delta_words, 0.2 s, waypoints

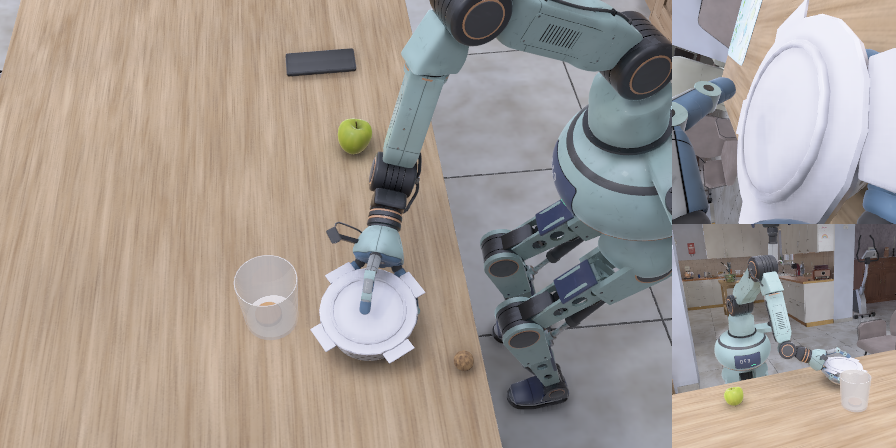R 10 1215 804, -20 39 -90, 9 92 38, 120, tips 0 -55 147, 71 23 143, -71 22 143. Camera 2040, -3 77 64, 100 4 0

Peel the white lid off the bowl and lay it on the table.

R right 2 down 13 away 7 tipaway 5 tipright 1 close 16t500499501i430507492m571507492
